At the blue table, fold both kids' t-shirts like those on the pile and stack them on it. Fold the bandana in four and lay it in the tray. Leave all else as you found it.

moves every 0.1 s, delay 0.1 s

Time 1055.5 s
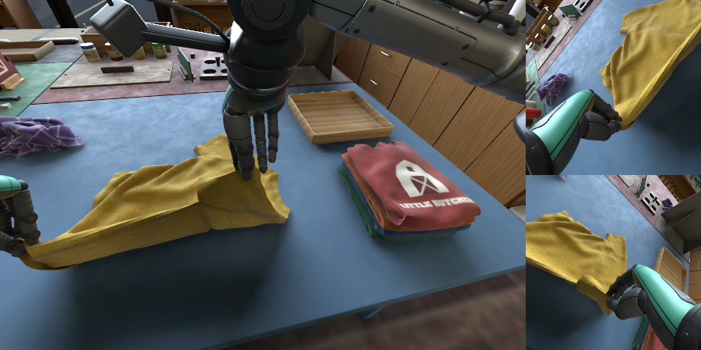C545 R494556309507596474477527593000t515540623i521553625m505553624r488548622l473551609e580524294 L418573287501597476504476403000t515459625i523449626m503450625r487453622l472452610e374530202 E494530

R492510527503507501500e492501503 L496503510501487500500
R493512526503507501500e492502503 L496504510501487500500
R493514525503506501500 L497505510501487501500
R494515523503505501500 L497506509501487501500
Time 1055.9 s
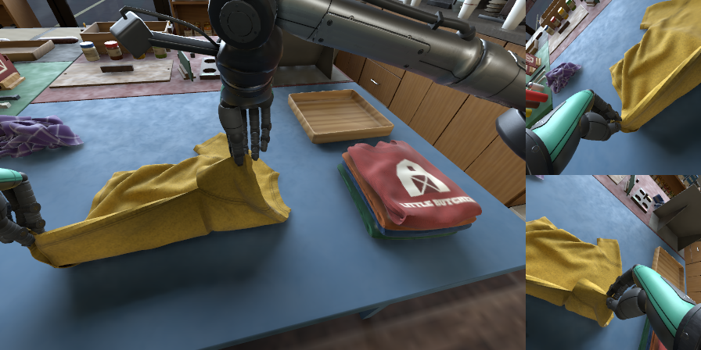C545 R490561320504597476486524596000t515540623i521553625m505553624r488548622l473551609e576524296 L417574291505598479523478405000t515459625i523449626m503450625r487453622l472452610e373530206 E494530

R494515520503505500500 L497506509502488501500
R494517518502505500500 L498507508502488501500
R495519517502505500500 L498508507501488500500
R495522516502505500500 L498510507501489500500
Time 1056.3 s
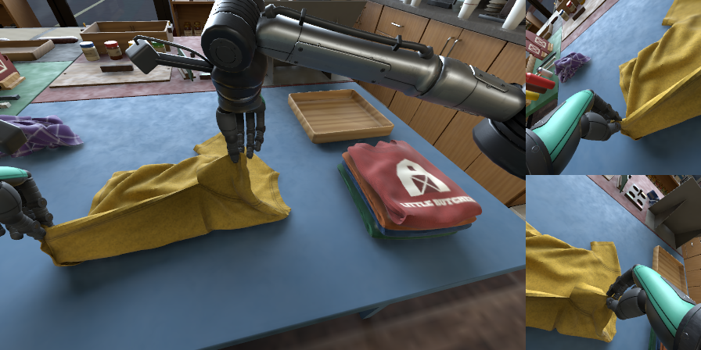C545 R488568329502598479493521598000t515540623i521553625m505553624r488548622l473551609e573527297 L416577295508598482540480411000t515460625i523449626m503450625r487453622l472452610e373531211 E494530

R496524515502504501500 L497511507501489501500
R496524514502504501500 L498512506502489501500
R496522512502504500500 L499511506502490501500
R497518508e494505501 L499509504501493501500
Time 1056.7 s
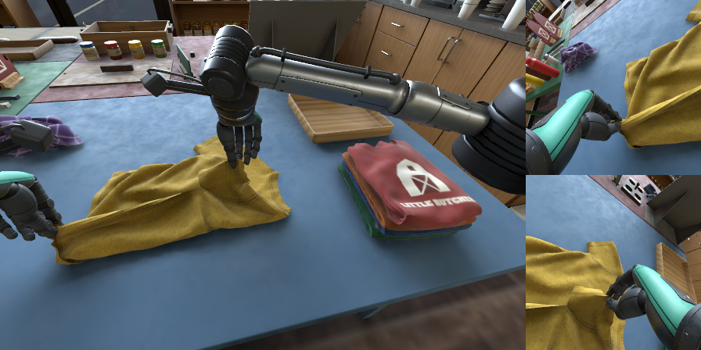C545 R485578335500598481499519598000t515540623i521553625m505553624r488548622l473551609e570532298 L414582298510598485554482418000t515460625i523449626m503450625r487453622l472452610e373533214 E494530

R498514506501502500500e498502500 L499507503500495501500
R500507503
hold
hold
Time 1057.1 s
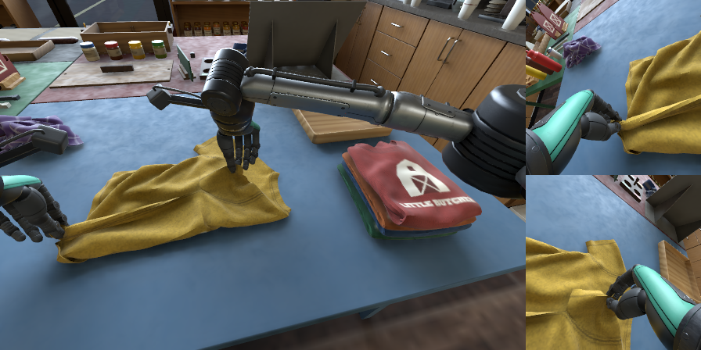C545 R485583338500598482501518598000t515540623i521553625m505553624r488548622l473551609e568533298 L414584299510598486559483421000t515460625i523449626m503450625r487453622l472452610e373534217 E494530

hold
hold
R500500500
R499500500
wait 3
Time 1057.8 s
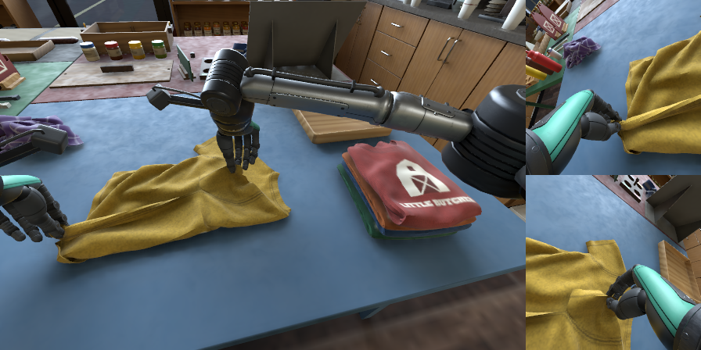C545 R485583338500598482501518598000t515540623i521553625m505553624r488548622l473551609e568533298 L414584300510598486559483421000t515460625i523449626m503450625r487453622l472452610e373534217 E494530

R500502500502499500500 L500502500501499500500
R500504500503498500500 L500504501502500501500
R500505500503498500500 L500505501503500502500
R499505501504498500500 L500504502503500503500
R499504502504497500500t501509497i499494498m500499499r500502500l499502500 L499502503503500502500t501486495i497509497m501503499r500497500l500497500
